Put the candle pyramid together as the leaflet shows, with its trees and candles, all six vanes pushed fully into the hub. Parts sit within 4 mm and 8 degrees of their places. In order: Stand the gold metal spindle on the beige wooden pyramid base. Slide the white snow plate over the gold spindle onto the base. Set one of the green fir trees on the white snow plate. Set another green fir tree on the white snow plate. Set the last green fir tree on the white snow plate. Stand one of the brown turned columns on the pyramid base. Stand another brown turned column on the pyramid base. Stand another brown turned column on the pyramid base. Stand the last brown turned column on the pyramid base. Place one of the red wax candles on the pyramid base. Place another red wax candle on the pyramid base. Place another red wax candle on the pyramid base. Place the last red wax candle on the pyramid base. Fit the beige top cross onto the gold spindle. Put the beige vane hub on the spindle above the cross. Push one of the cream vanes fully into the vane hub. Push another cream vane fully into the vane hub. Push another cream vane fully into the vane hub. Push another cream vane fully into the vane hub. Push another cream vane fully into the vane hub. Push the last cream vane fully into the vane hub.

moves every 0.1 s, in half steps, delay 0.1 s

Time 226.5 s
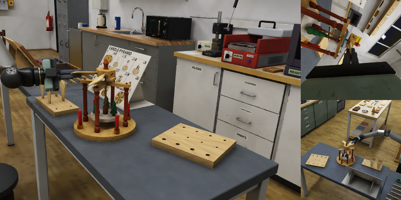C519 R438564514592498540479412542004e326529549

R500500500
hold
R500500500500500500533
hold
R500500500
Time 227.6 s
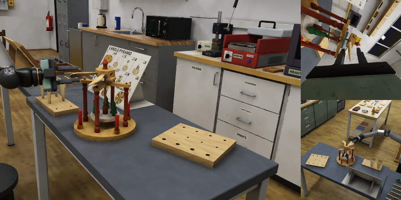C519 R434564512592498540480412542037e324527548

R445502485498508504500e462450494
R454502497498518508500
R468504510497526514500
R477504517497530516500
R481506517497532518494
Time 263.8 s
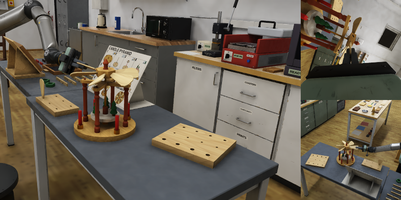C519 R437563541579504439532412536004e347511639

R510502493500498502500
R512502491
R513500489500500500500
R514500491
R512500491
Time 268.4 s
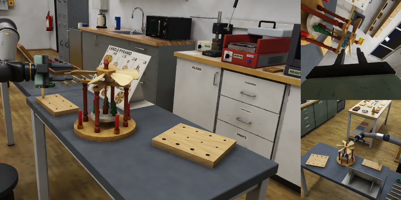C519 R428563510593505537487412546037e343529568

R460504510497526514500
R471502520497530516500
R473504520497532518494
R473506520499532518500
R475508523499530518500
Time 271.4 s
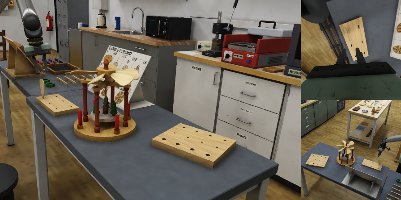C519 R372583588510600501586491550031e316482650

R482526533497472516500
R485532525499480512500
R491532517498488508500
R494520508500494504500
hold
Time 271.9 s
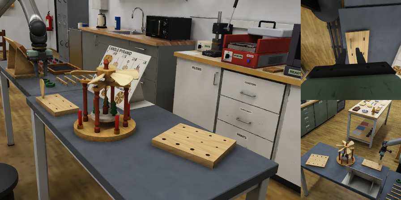C519 R369590594500600500577500564031e318485653

hold
hold
hold
R500514500
R500530500
R502540498
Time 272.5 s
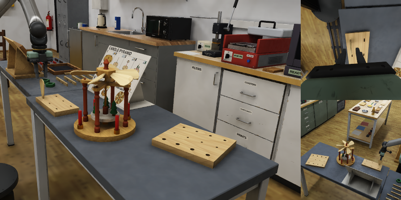C519 R369594594500600500577500564031e320486653

R500542498498502498500
R500540500
R500532502500500500500
R500518500
hold
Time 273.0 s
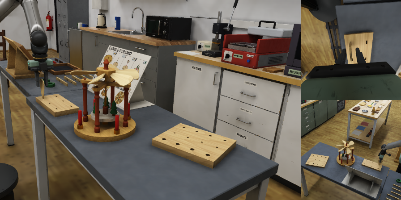C519 R369603594500600500577500564031e325490652

hold
R500498500500500500470
hold
hold
hold
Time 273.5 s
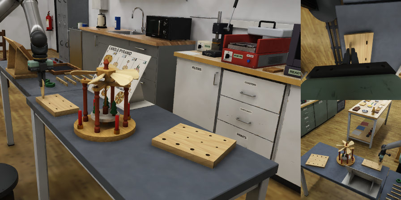C519 R369603594500600500577500564004e325490652

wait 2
R500482500
R502462498500498498500
R508454496500492494500
R516454491497484490500
R521460487497476484500
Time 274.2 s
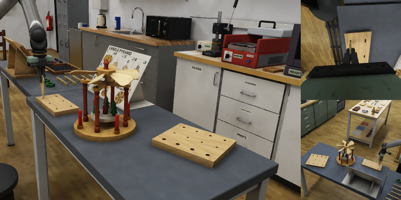C519 R370595594503600500574498567004e319485651

R525468485499472480500
R529472484501472476500
R533474482501472474500
R535474480503474474500
R539474480504476472500
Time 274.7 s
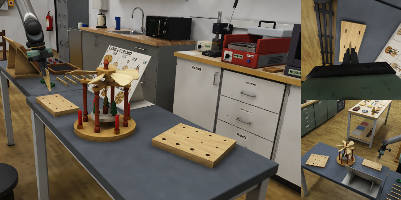C519 R378586589524597502553485584004e312476639

R543472478508478469500
R549472475510482469500
R552474471512486467500
R554474471514492465500
R556472467516498465500
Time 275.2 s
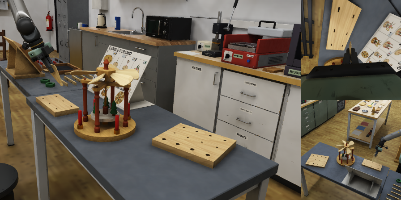C519 R391579582549586516531465589004e313474623

R556474467518504467500e532518466
R556476467518510469500
R554478467516514469500
R550480465514520471500
R546484465515524473500
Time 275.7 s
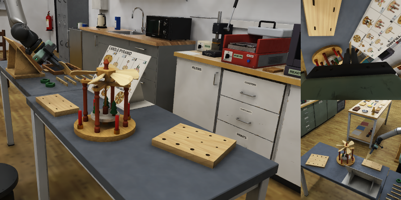C519 R406572573573564523524444580004e320479615

R542484470513526473500
R540486470511528475500
R536486470509528477500
R534488470507530478500
R532488470507532480500
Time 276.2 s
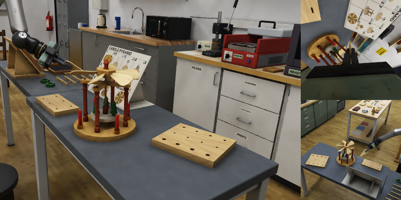C519 R417568564590543508527430566004e325482614

R531490472507532480500
R529490472505532480500
R527492474503532482500
R525490475501534482500
R523492475501534482500
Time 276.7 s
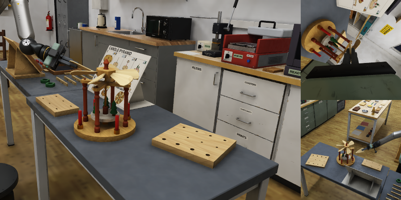C519 R425565557595526482532422554004e331487619

R523492475501534482500
R521492475499536482500
R519494477499536484500
R519494477497534484500
R523494473497532486500
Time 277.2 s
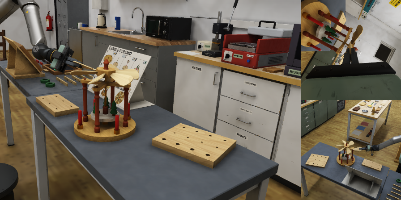C519 R431564550587512452535416543004e339497631

R527496473497528488500
R525498477498520492500
R521500483
R511498489500502498500
hold
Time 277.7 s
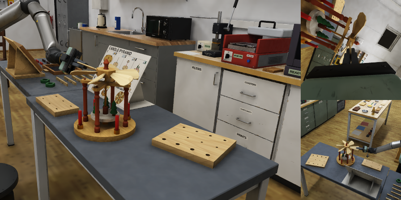C519 R437563543577504437536415538004e345506635

hold
hold
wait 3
R502500496
R504500494
R506500494500498500500
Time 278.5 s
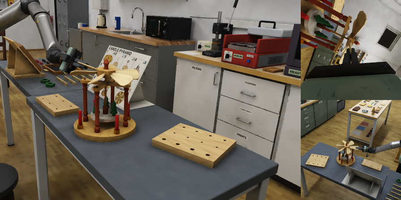C519 R437563543577504437535414538004e345506634

R506500494
R506500492
R508502492
R512500491
R514500491
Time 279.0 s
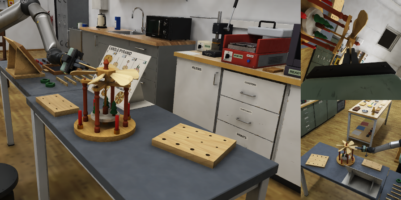C519 R439563541578504438535414538004e346507633

R514502491
R512502491
R508500494
hold
hold
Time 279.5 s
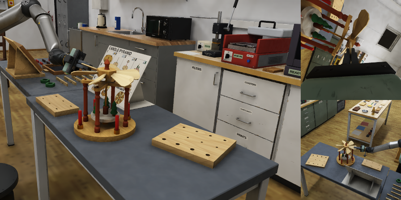C519 R442563539578504438535414538004e347509631

hold
R502500504500506500500
R506500508500514500500
R513500511500522500500
R515500513500526500500
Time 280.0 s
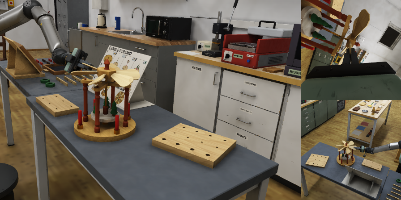C519 R443563540572504430539414534004e349513637

R517500517500528500500e513562559
R517500517500526500500e512556543
R515500513500520500500e509538522
R510500507500514500500e506522506
R504500504500508500500
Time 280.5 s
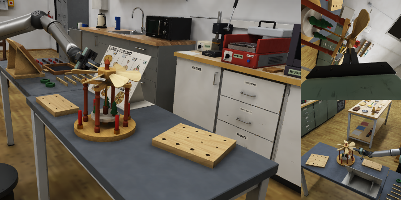C519 R448563543556504417545414526004e351525646

hold
hold
hold
R502500500500502500500
R504500502500506500500
R504500502500506500500
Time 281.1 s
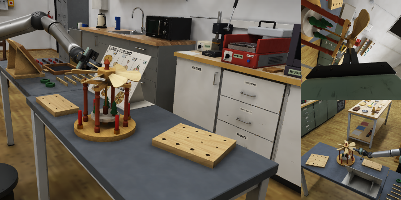C519 R448563544554504416546415525004e352525645

R502500502500506500500
R502500502
hold
hold
R500500500500500500533
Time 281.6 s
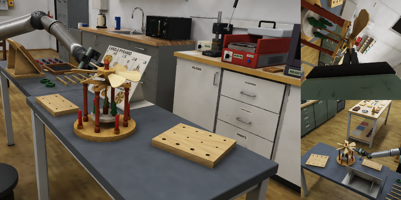C519 R448563544551504414546414523004e352525644

hold
hold
hold
hold
hold
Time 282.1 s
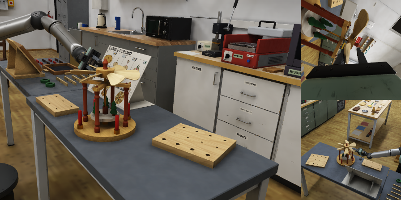C519 R449563544551504414546414523037e352525644

hold
R491500517
R478498535
R469496556
R461496564e467478558
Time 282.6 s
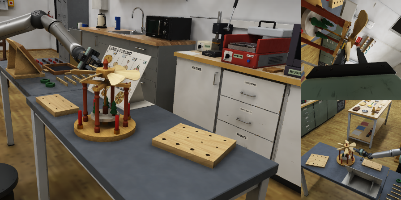C519 R445563549551504414546414523037e348522650

R460496570e463480560
R460496568
R467498552
R478498537
R489500519
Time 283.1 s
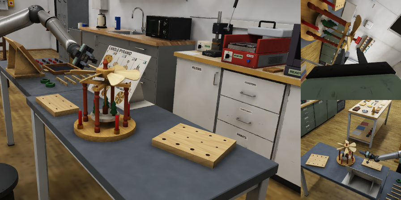C519 R435562566551504414546414523037e340516663

R496500506
hold
hold
hold
hold
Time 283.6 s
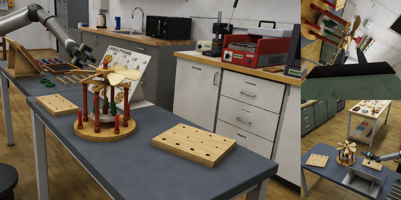C519 R435562568551504414546414523037e339516663

hold
hold
hold
hold
hold
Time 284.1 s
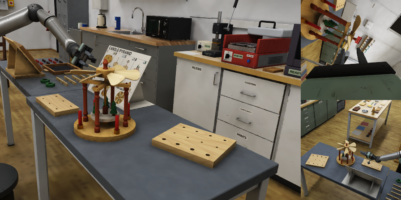C519 R435562568551504414546414523037e339516663

done
